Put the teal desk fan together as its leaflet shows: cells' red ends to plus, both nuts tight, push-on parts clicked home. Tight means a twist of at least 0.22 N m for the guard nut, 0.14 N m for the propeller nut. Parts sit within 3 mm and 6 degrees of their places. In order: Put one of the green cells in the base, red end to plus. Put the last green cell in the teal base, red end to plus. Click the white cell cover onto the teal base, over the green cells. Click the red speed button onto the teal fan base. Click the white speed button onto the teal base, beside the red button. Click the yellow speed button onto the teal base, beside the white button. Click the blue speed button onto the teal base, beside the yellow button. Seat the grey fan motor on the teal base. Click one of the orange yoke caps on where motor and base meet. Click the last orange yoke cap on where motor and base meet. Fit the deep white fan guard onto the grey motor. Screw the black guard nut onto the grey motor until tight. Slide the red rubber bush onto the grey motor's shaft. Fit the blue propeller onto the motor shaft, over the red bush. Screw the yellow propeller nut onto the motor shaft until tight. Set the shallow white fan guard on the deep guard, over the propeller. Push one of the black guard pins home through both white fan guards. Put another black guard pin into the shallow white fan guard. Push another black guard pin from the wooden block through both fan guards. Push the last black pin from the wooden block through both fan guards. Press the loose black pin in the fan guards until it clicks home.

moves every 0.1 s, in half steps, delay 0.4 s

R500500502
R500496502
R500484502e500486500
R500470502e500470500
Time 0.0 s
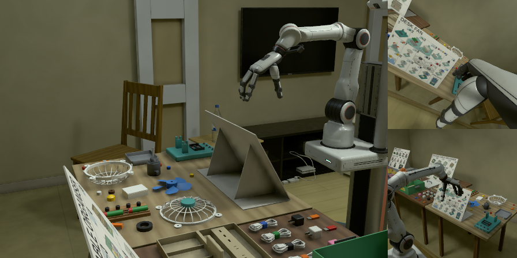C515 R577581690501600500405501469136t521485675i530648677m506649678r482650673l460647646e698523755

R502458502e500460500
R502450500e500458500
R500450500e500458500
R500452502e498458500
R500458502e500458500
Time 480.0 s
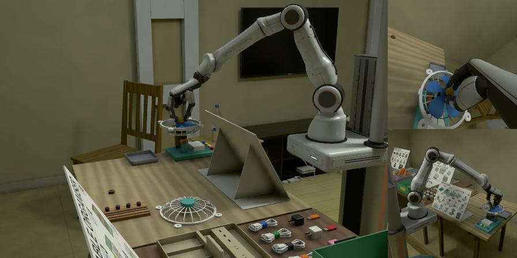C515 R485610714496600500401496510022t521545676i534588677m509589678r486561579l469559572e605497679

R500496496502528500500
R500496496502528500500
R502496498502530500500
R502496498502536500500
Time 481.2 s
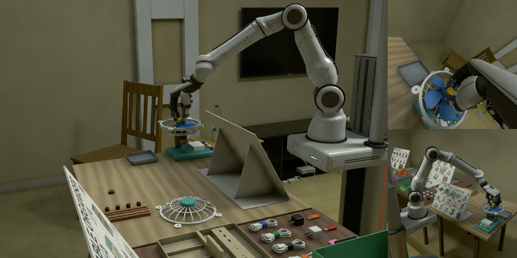C515 R485610713497600502435496576022t522545676i534588678m509589678r486561579l469559572e602498672

R500496500500572498500
R500496502500574498500
R500496502500574498500
R500496502500572500500
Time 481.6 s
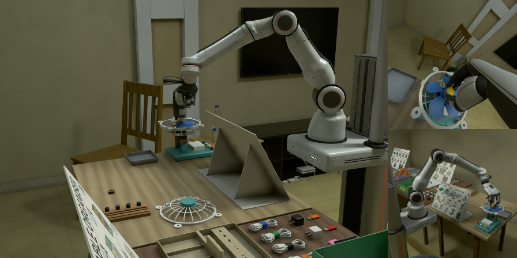C515 R484610713499600504490496599022t522545676i534588678m509589678r486561579l469559572e587507669

R502496500500568500500
R502496502500566498500
R502496500498556498500
R502498500498546500500
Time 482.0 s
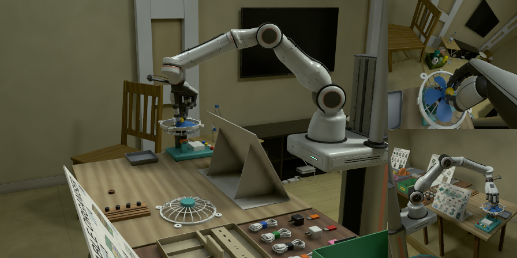C515 R484610713501600504538496592022t522545676i534588678m509589678r486561579l469559572e575517670

R504498500500528500500t500507499i499496499
R502498500500512500500
R504498498
hold
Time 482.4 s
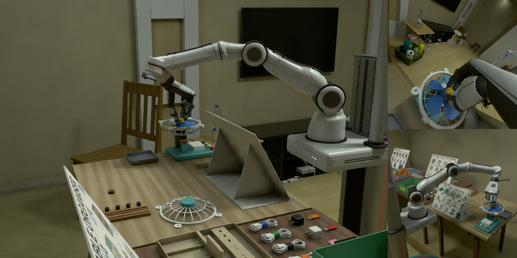C515 R484610713504600503579495562022t523545676i534588678m509589678r486561579l469559572e561539675

hold
hold
Rt500503499i500498499m500498499
Rt500499500i500501500m500501500
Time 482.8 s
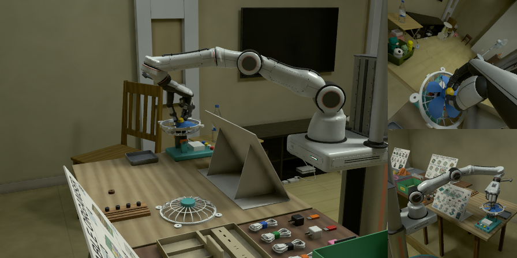C515 R484610713504600503584495554022t522545676i534588678m509589678r486561579l469559572e559542675

hold
Rt500499500i500502500m500502500
Rt500498500i500503500m500503500
Rt500497500i500504500m500504500
Rt500490500i500509500m500509500r500499502l500499502
R502498500i500509500m500508500r500497509l501497508
Rr500498506l501498505
Rr500496506l501498508
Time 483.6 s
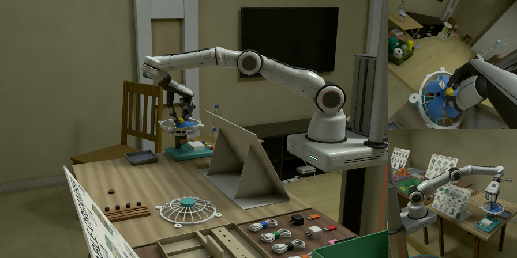C515 R484610713504600503584495554029t522541677i534591677m509593678r486561579l469559572e559542675

Rr500497505l501499506
hold
R504498500500486500500r500500503
R504498498500466500500r500501502
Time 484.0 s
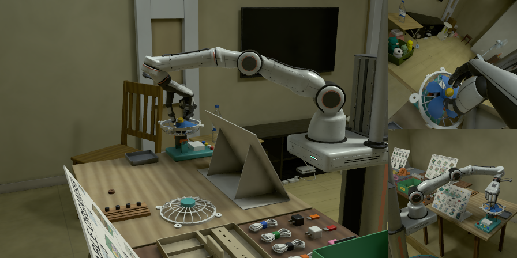C515 R484610713504600503584495554046t522533677i534600677m509600678r486559586l469557578e559542675

R504494496500450500500r500501502
R502494496500440500500r500501502
R502496496500434502500
R504496496502426502500
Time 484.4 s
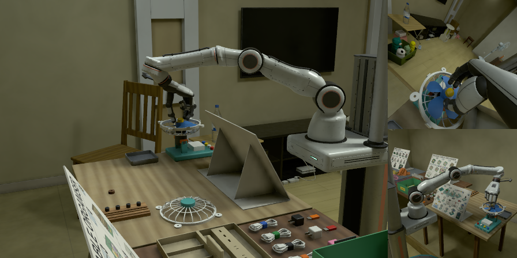C515 R484610714504600503577495564047t522532677i534600677m509601678r486556592l470556584e562536674

R504496496502420502500
R504496496500418502500
R504496496500416502500
R506496496502414502500
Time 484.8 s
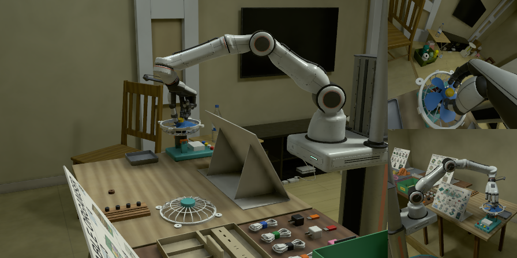C515 R484610714503600503544496590047t522532677i534600677m509601678r486557594l470556584e570523671

R506496496500414502500
R506496498500414502500
R506496500500424502500
R506496500500440502500
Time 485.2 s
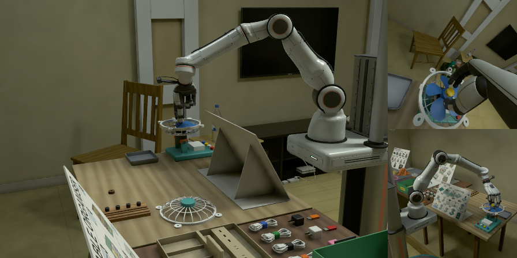C515 R484610713500600504483496598047t522532677i534600677m509601678r486557594l470556584e587506669

R504496500498454502500
R504496500498458502500
R502496500498462502500
R502496502498468502500
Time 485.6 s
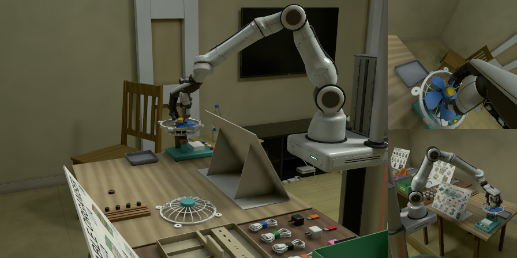C515 R485610713498600504430496572047t522532677i534600677m509601678r486557594l470556584e601498672

R504498502500474502500
R504498502500476502500
R504498500498476502500
R502498500498474502500
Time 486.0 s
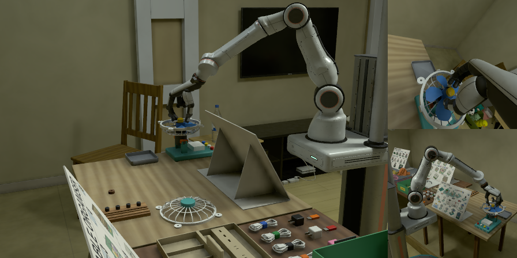C515 R485610713497600503412496547047t522532677i534600677m509601678r486557594l470556584e605496674

R502498502498474500500
R502496500498476500500
R502498500498472502500
R502498500500466502500
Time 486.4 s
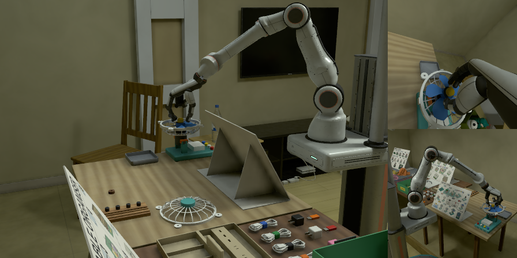C515 R485610713496600502404496527047t522532677i534600677m509601678r486557594l470556584e606496677

R500498502500464500500
R500498500498458500500
R502498500498452500500
R502498500498438500500
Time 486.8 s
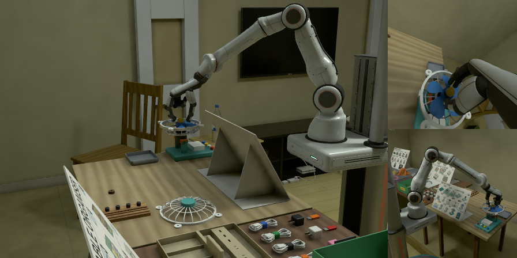C515 R485610713496600501401496509047t522532677i534600677m509601678r486557594l470556584e605497679

R502498502498426500500
R502500504496418498500
R502500502496416498500
R502500502498416498500
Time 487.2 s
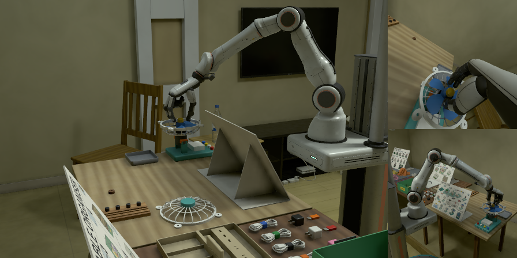C515 R485610713496600500405496469047t522532677i534600677m509601678r486557594l470556584e600501685

R502500502498420496500
R502500502498424496500
R502502500498434496500
R502500498498444494500
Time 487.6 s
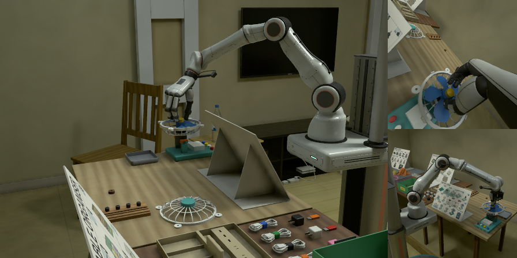C515 R485610714496600498442496419047t522532677i534600677m509601678r486557594l470556584e587513695

R502500498498464494500
R504500498500486496500
hold
R504498498500500498500
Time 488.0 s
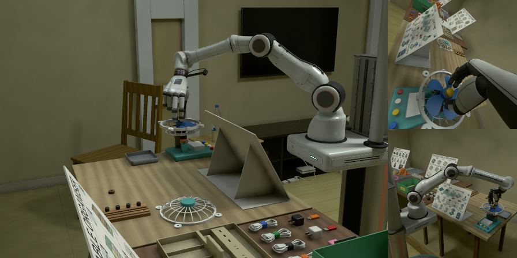C515 R484610714497600496485496401047t522532677i534600677m509601678r486557594l470556584e577526700

hold
hold
hold
hold
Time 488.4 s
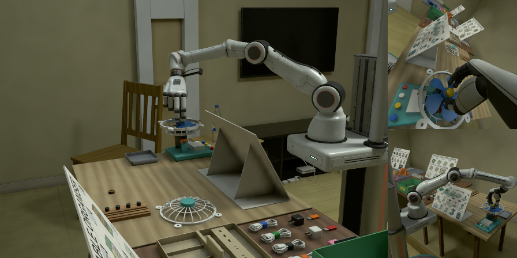C515 R485610714499600496496496400047t522532677i534600677m509601678r486557594l470556584e572534701

hold
R502498498t500503500i500499500m500498500
Rt500508500i500493500m500492500
R502498498500498500500t500512500i500490500m500489500
Rt500511500i500490500m500488500
Rt500501500i500501500m500499500
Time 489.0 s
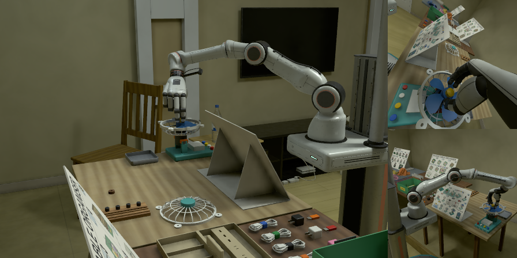C515 R485610714500600496496496400046t522533677i534600677m509600678r486557594l470556584e572535701

Rt500502499i499501500m500501499r500500498l500500498
Rt500506498i499500500m499500499r500500496l501500496
Rr500500496l501501496
Rt500507498i500497499m500497499r500500496l501501496
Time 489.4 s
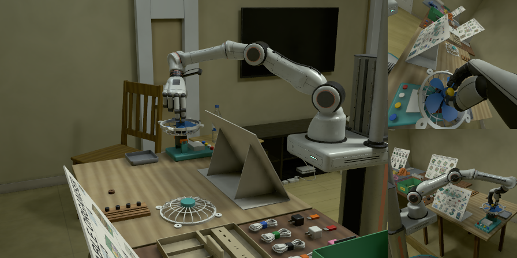C515 R484610714500600495497495400026t522542677i534590678m509589678r486557594l470556584e571535701

Rt500505499r500500496l501501496
R502496498500504500500m500497499r500501496
R504496498500516500500i500499500r500501496l500501497
R504496498500530500500r500501496l500501497
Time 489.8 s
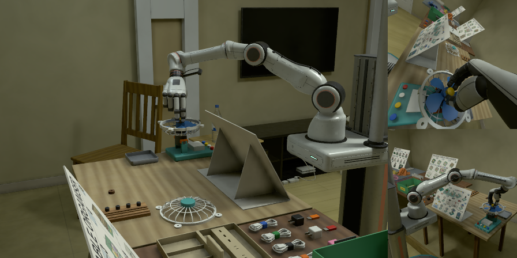C515 R484610714500600495497495400025t522544676i533591678m508590677r486557590l470556580e571535701

R504496496500550502500t501506498r500501496l500501497
R504496496500566502500m500497499r499501497l500501497
R506496496500572502500i500499500r499501498
R506496496502572504500t502506499r499502498l500501498
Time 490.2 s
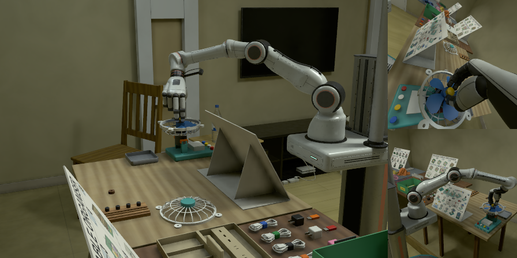C515 R484610714500600496489496401023t521545676i533589677m509590677r486557585l470558576e572533701

R504496496502572504500
R504496496502574504500r500502499
R504496496502572504500i500498500r500502499
R504496496502572504500m500497500
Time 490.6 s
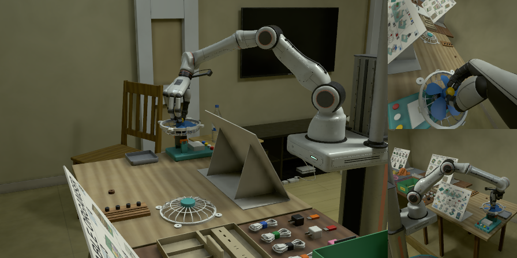C515 R484611714499600496444496417023t521545675i533589677m509589677r486558581l469559573e583518698

R504496496502566504500
R504496496504558502500m500496499
R502496496504552500500t502507499
R500496496502544500500i499497499
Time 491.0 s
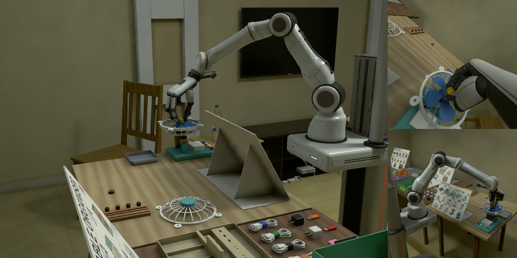C515 R485611714497600497407496465023t521545676i534589677m509589677r486561579l469559572e598503687

R502496496502538502500
R502496496504534500500
R502496496504530500500
R500496498502526500500
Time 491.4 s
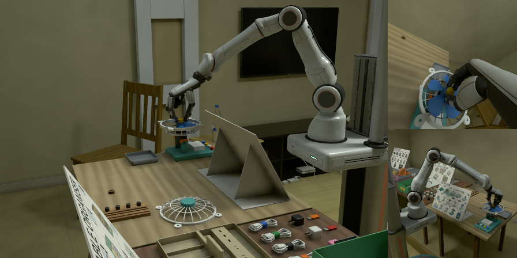C515 R485610714496600499400496500022t521545676i534589678m509589678r486561579l469559572e603499682

R500496498502524500500
R502496498502526500500
R502496498502526500500
R500496498502526500500t502507498m500495499
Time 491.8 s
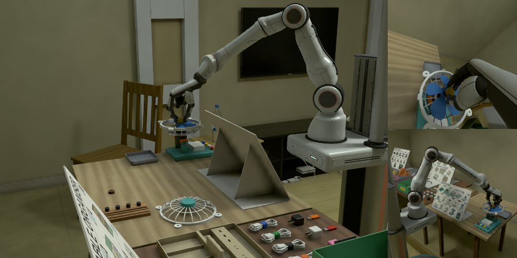C515 R485610713496600500404496527022t522545676i533589677m509589678r486561579l469559572e606497677

R500496498502528500500
R500496498502534500500
R500496498502538500500
R500496498502540500500
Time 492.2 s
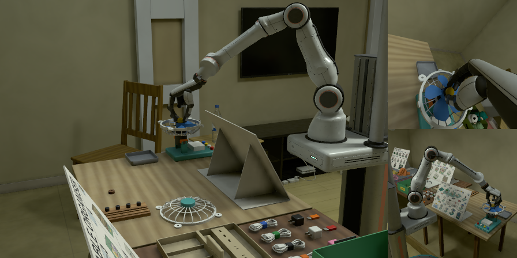C515 R485611713496600501410496542022t522545676i533589677m509589678r486561579l469559572e606496676

R500496498502548500500
R500496500502562500500
R498494500502572500500
R498494498502574500500
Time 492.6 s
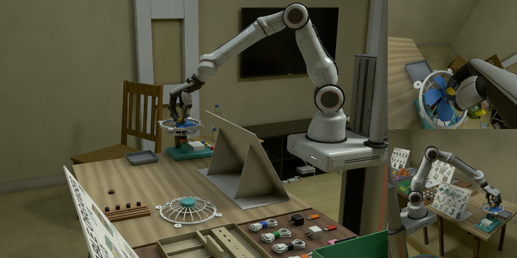C515 R485611713496600502424496564022t522545676i533589677m509589678r486561579l469559572e604497673

R498496498502572498500
R500496500500572498500
R500494502500574498500
R500494502500572498500
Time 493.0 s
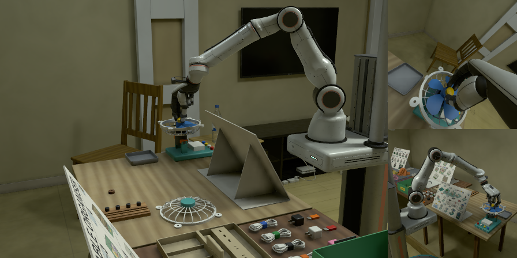C515 R484611713497600503461496592022t522545676i533589677m509589678r486561579l469559572e598500670

R500496500500572498500
R500496500500572500500
R500496502500570500500
R502496502500568498500
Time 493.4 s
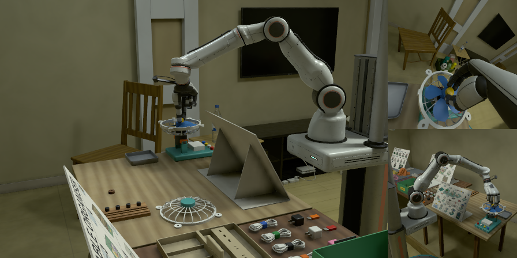C515 R484611713500600504521496598022t522545676i533589677m509589678r486561579l469559572e580512669

R502496502498560498500
R502498500498546500500
R502498500498530500500
R502498498500514500500
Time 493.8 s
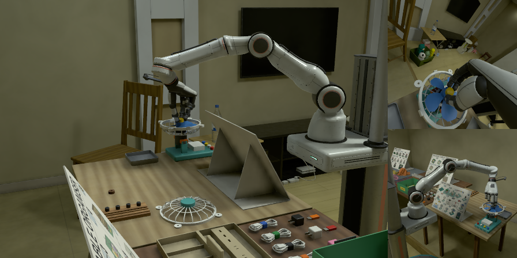C515 R484610713502600504563495578023t522545676i533589677m509589678r486561579l469559572e569524671

R504498500500504500500
hold
hold
hold
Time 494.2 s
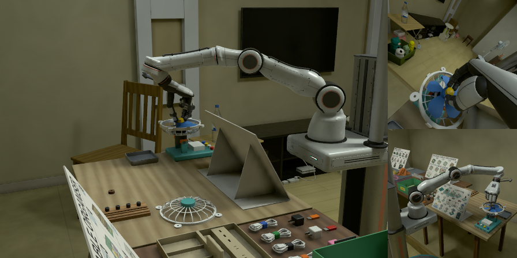C515 R484610713504600503583496555022t522545676i533589677m509589678r486561579l469559572e560540675

Rt500506499
Rt500502500i500499500m500499500
Rt500499500i500501500m500501500
Ri500502500m500502500
Rt500499500i500503500m500502500
Rt500498500i500503500m500503500
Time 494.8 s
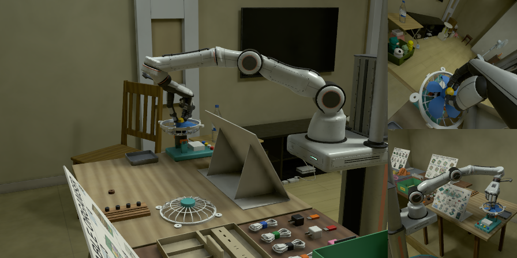C515 R484610714504600503584495555023t522544677i533588677m509589678r486561579l469559572e560541675

Rt500494500i500506500m500507500r500499502l500499502
Rt500489499i500510500m500510499l501496504
R502498498t500491500i500507501r500497508l500499506
Rt500495500i500504501m500504500r500498505l501497506
Rr500496506l501499507
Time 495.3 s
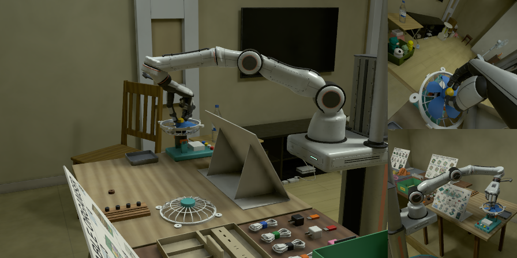C515 R484610714504600503584495555028t522542677i533591677m509591678r486561579l469559572e560541675

Rr500497505l501499506
R504498498500496500500r500498504
R504498498500480500500r500500503l501500502
R504496498500460500500r500501502
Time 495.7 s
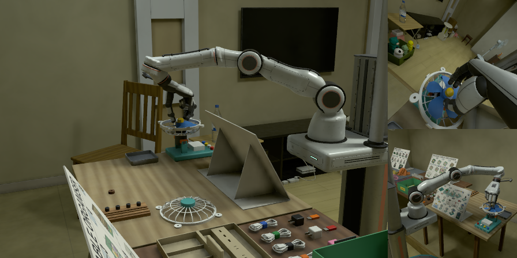C515 R484610714504600503584495555047t522532677i533600678m509601678r486558586l469557578e560542675

R504494498500444500500
R502494496500434502500r500501502l500500501
R502496496502430502500
R504494496502426502500r500501501
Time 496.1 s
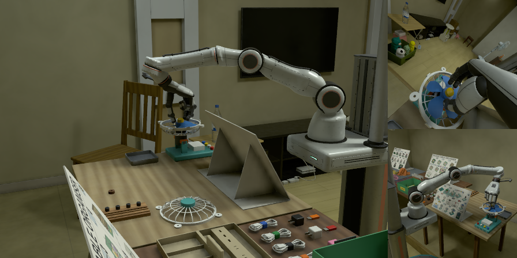C515 R484611714504600503577495563048t522532677i533601678m509601678r486555592l470555584e563534673

R504494496502420500500
R506494496502418502500
R504496496500416502500
R506496498500414502500
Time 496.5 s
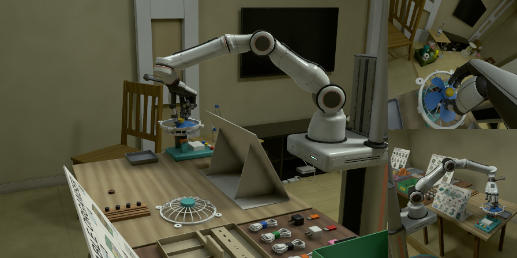C515 R484611713502600504544496590048t522532677i533601678m509601678r486556593l470555585e573520670

R506496500500412502500
R506496500500418502500
R504496500500430502500
R504496500500446502500
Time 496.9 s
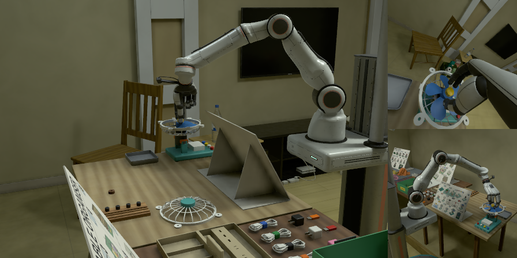C515 R484610713500600504485496599048t522532677i533601678m509601678r486557594l470555585e589505669

R504496500500456502500
R504498500498460502500
R502498502498466502500
R502496504500472502500
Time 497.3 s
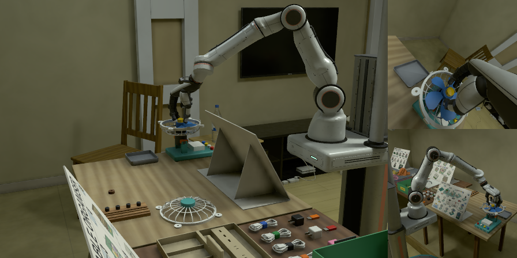C515 R485610713498600503428496569048t522532677i533601678m509601678r486557594l470555585e603497672

R502496502500474502500
R504496502498474502500
R504498502498474500500
R502498502498476500500
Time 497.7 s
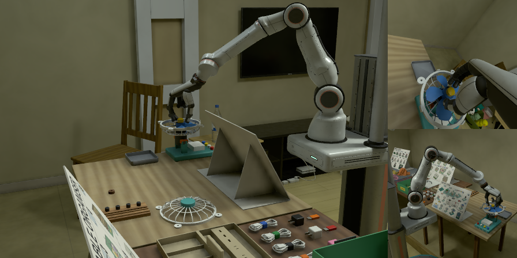C515 R485611713497600502412496548048t522532677i533601678m509601678r486557594l470555585e605496674

R500498500498476502500
R502498500500474502500
R504498500500468500500
R502498500498464500500
